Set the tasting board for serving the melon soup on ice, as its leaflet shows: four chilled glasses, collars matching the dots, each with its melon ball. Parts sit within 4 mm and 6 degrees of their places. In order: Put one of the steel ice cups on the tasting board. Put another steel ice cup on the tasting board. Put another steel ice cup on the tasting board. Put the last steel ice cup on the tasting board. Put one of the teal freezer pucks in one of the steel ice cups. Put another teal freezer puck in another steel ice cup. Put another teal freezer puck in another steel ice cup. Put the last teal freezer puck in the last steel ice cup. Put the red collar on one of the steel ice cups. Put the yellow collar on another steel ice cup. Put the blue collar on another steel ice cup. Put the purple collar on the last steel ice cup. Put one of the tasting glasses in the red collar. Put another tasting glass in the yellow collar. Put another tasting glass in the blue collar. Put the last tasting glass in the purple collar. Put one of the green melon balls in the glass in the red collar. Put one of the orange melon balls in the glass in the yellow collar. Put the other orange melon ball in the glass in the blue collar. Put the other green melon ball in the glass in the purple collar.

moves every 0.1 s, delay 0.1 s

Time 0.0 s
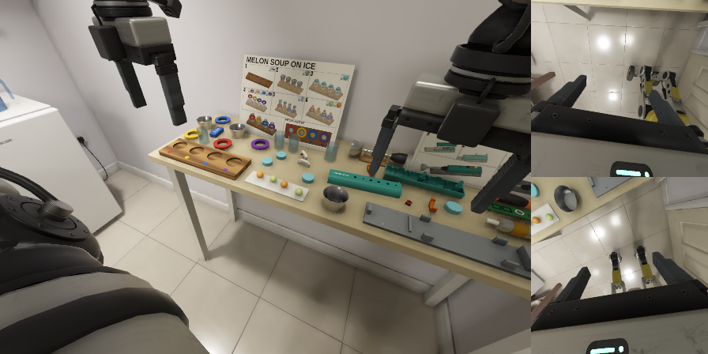C539 R553546304500600500580500440110e596502246 L456534337500600500580500440110e401491290 E537539

hold
E490501
E465504
E434507
E411509
E408509
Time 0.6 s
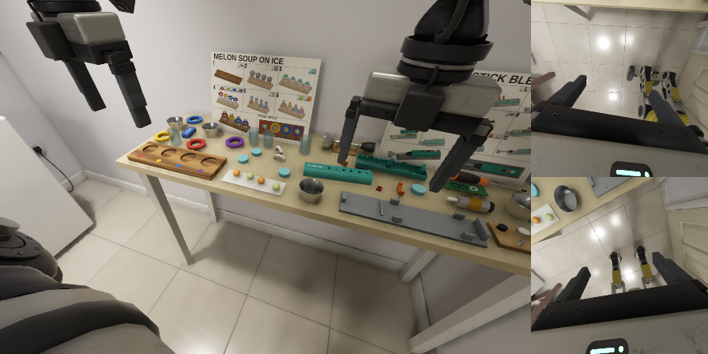C541 R535546314500600500591500459110e589501267 L433534324500600500591500459110e390491267 E524541

E428507
hold
hold
hold
hold
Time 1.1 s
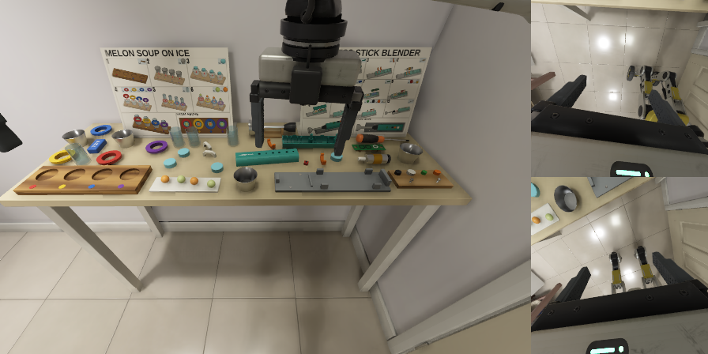C542 R513545320500600500599500483110e577501288 L411533304500600500599500483110e384490238 E510542

hold
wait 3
L499503499500501499500
L497507498500503498500
L495512496499506498500e490518500
L495517495499510497500e486527502
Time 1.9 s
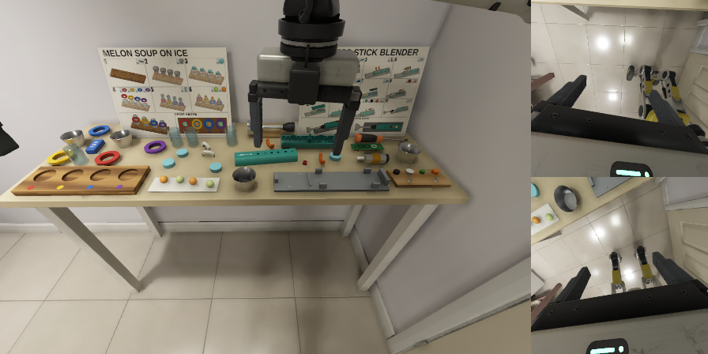C542 R513545320500600500599500483110e577501288 L410535303502600500598498480110e382494238 E510542

L498521496499513496500e485532504
L502524497499516496500e486535508
L506526500499519496500e487538513
L511526503500522497500e489540519
L517524505500525498500e492538524
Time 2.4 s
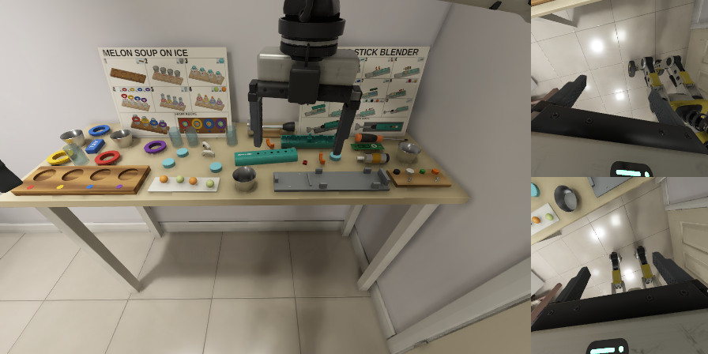C542 R513545320500600500599500483110e577501288 L411548302509600497587491452110e374514243 E510542

L521520507501527499500e497532529
L523516508502526501500e500528531
L523512508503525503500
L521508509504523503500
L519505508504520503500e506511526
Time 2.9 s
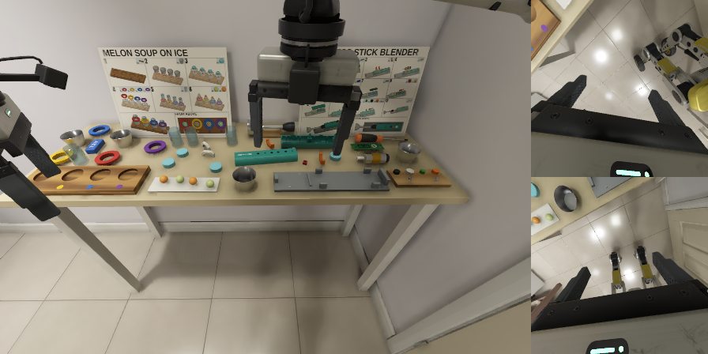C542 R513545320500600500599500483110e577501288 L422557306506600496558493419110e374527257 E510542

Re501497500 L515502506503516504500e506505521
L510501504502511503500e504502515
L505500502501506502500e502501508
hold
hold
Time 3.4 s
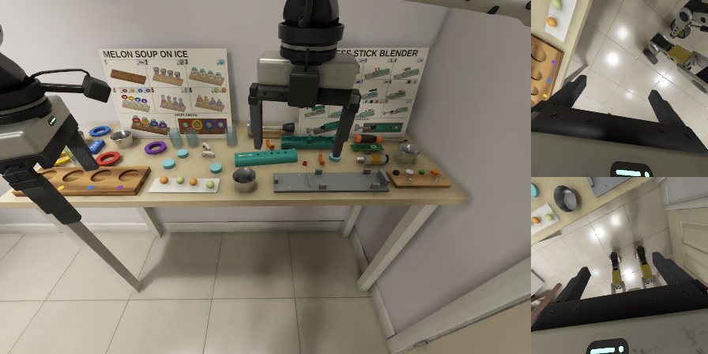C542 R513546320500600500599500483110e577501288 L429559309499600500534500406110e377531267 E510542

hold
L508504508500497499473
L517509516500494499500
L525514524500491500500e515512533
L530516529500489500500e520510537
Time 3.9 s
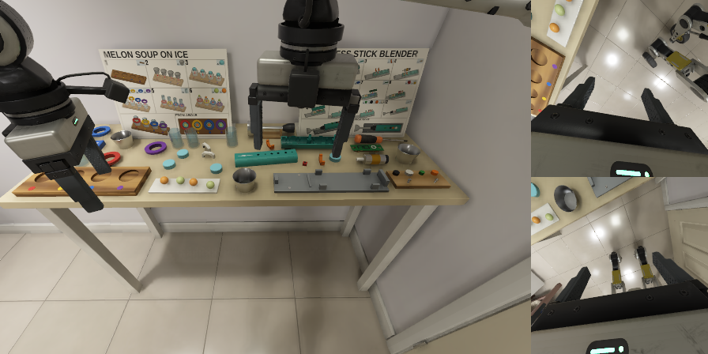C542 R513546320500600500599500483110e577501288 L434562313500600500540499408083e379533272 E510542

L533516532500488500500e523506537
L535518532500488500500e524501534
L535519532501488500500e527502532
L535518533501488500500
L535519533500487499500
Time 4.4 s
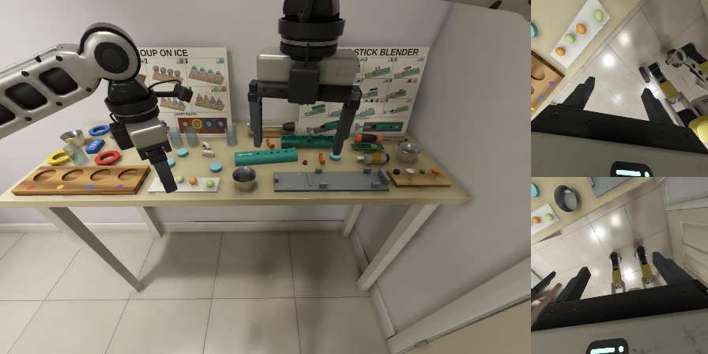C542 R513546320500600500599500483110e577501288 L454572333500600500561500421083e396537295 E510542

L534519533500487499500
L534519533501488500500
L535519533501488500500
L535518533501488499500
L533518532501488499500
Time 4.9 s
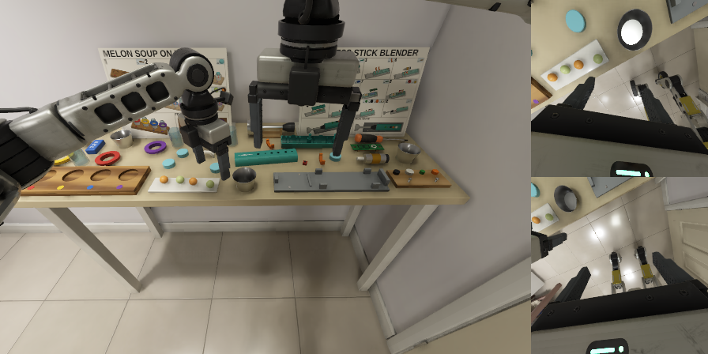C542 R513546320500600500599500483110e577501288 L471581349500600499577500436083e412541306 E510542

L529517529501489500500
L524516524500491500500
L518513517500494499500
L512509512501496499500
L505505506
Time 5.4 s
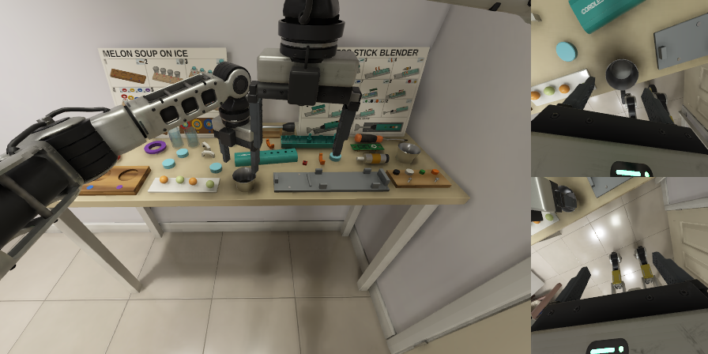C542 R513546320500600500599500483110e577501288 L484589362500600499586499450083e431543313 E510542

L501502502
hold
hold
hold
L501510500
L501520499
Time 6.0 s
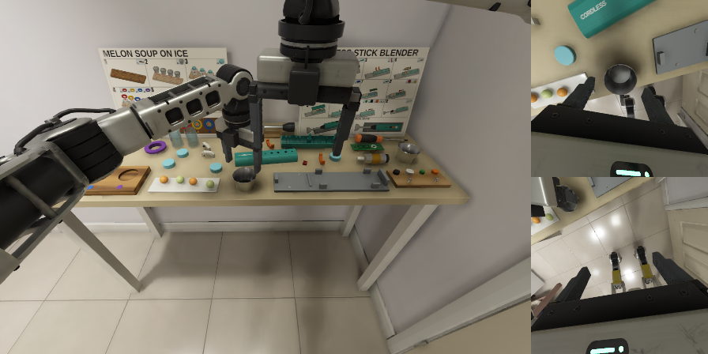C542 R513546320500600500599500483110e577501288 L485591363501600500587500450083e433544313 E510542

L501524499
L500522500e500506499
L500518500
L500511500500499500500
L500506500
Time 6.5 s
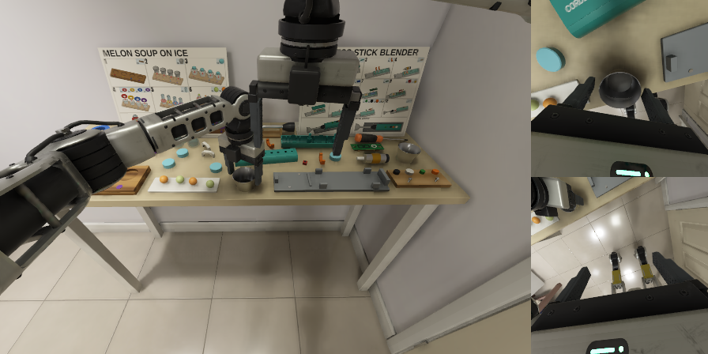C542 R513545320500600500599500483110e577501288 L486602363500600500587500451083e434548312 E510542

hold
hold
L500500500500500500478
hold
hold
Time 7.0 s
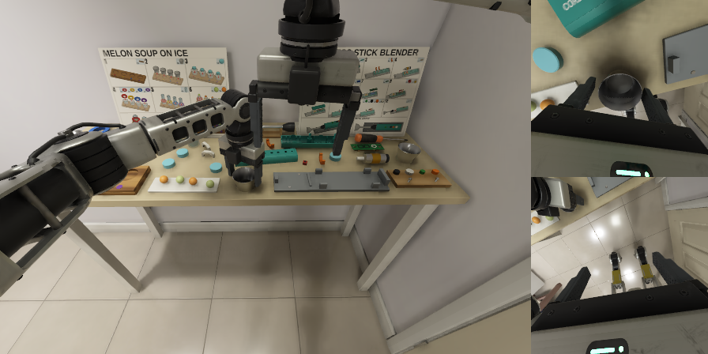C542 R513545320500600500599500483110e577501288 L486602363501600500587500451067e434548312 E510542

hold
hold
L500500500500500500492
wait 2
R504508495 L500489500
R509517489 L501477500
R514524484 L503467500
R517529480 L504462500
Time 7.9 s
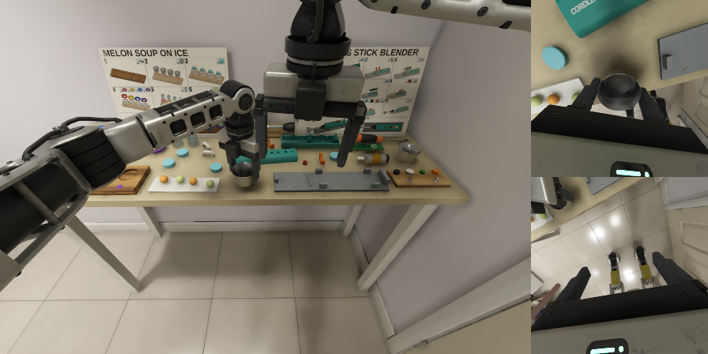C542 R516550316500600500599500483110e580502288 L486596363501600500587500451067e434546313 E510542

R518533478 L508463501
R518534477 L511469501
R516530480 L511478501
R513524484 L509486501
R509517488 L504493501
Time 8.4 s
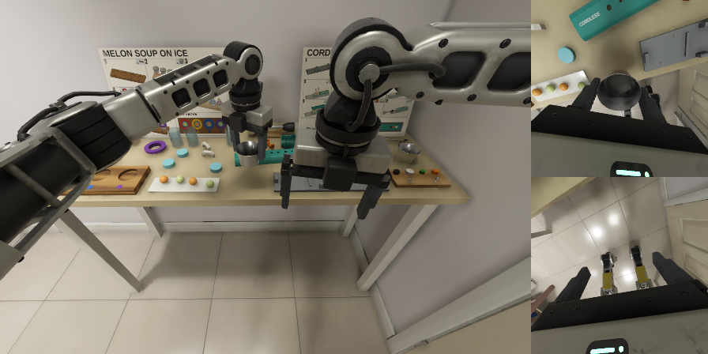C542 R525567305500600500599500483110e593510284 L491579363500600500587499451067e438538315 E510542

R506512492
R503506496 L500500500
R501502498
hold
hold
hold
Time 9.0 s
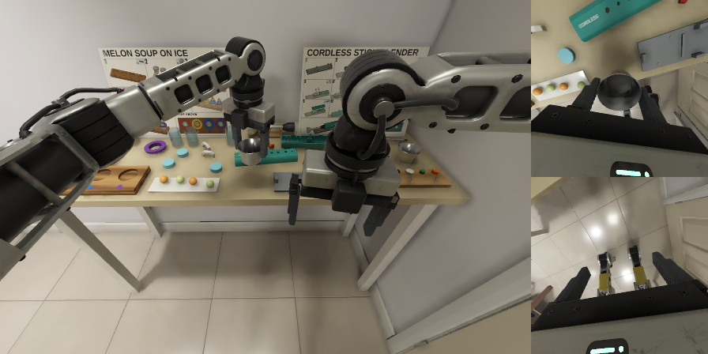C542 R527572302500600500599500483110e597513283 L491578364501600500587499451067e439537315 E510542

B503500505
B507500515
B512500526
R499500501 L499501501 B517501536
L499500500 B522501545
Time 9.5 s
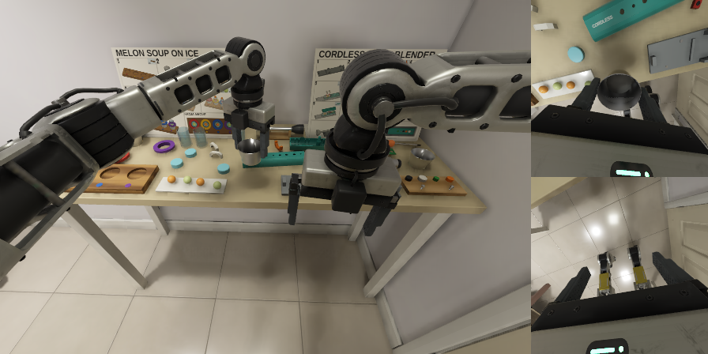C542 R527572302500600500599500483110e597513283 L491578364500600500587500451067e439537315 E510542

B526501554
L499500500 B530501561
L499500500 B533502567
B535503572
B536503576
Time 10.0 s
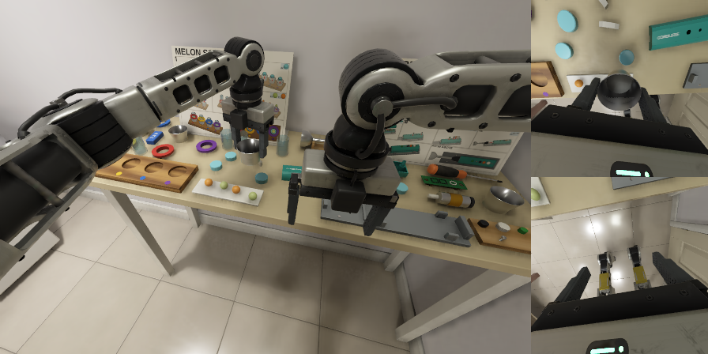C542 R527572302500600500599500483110e598513278 L491578364500600500587500451067e441537315 E510542

R499500500 L499500500 B537503578
B537503578
B537502577
B536502575
B534502572
